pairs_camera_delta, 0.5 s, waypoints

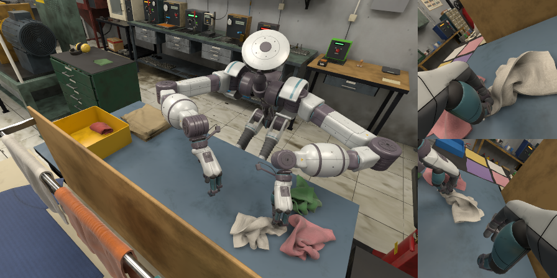R 6 187 889, -5 80 60, 42 56 -72, 40, tips 22 28 153, 30 88 155, 6 88 154. L 277 335 902, -5 87 50, -3 -50 87, 0, tips 21 -57 150, 30 -68 154, 6 -65 152. Base. Camera 825, 5 -79 -61

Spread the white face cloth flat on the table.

R: position x=+0 y=+1 z=+0 rotation rx=+0.4 ry=+0.4 rz=+0.5 grip=+1 thumb thumb_x=+0 thumb_y=+0 thumb_z=+0 index index_x=+0 index_y=+1 index_z=-1 middle middle_x=+0 middle_y=+0 middle_z=+0 | L: position x=+0 y=-12 z=-9 rotation rx=+4.7 ry=+2.7 rz=+1.7 grip=+10 thumb thumb_x=+0 thumb_y=+15 thumb_z=+3 index index_x=+0 index_y=-6 index_z=+1 middle middle_x=+0 middle_y=-9 middle_z=+2 | base forward=+0 left=+0 turn_left=+0.0
